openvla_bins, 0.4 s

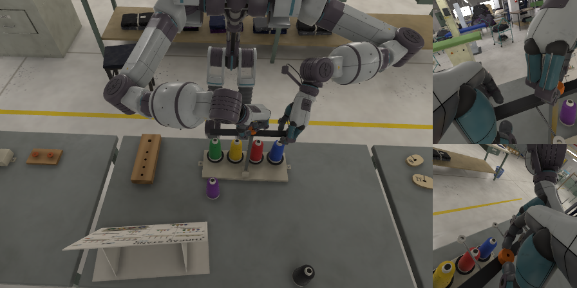R 129 -43 976, 5 55 83, 89 -41 22, 10, tips 17 37 133, 32 79 136, 8 56 87. L 233 -30 991, -35 63 69, 3 -73 69, 21, tips 24 -29 134, 25 -87 135, 9 -54 93. Base. Camera 1850, 0 -58 -81

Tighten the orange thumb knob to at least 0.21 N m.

128 128 128 128 128 128 27 129 121 130 125 136 130 128 128 128 128 128 128 128 128 128 45 128 128 128 128 128 128 128 128 128 128 128 128
